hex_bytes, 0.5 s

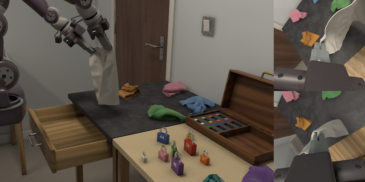R -117 225 1269, 37 84 40, -2 44 -90, 2. L -204 269 1411, 72 68 14, -35 53 -77, 2. Base. Camera 1363, 1 31 95, 100 -2 0

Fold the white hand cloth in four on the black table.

6C98CA88781075E522FC678D7DE6D8600663A83FFA800800800
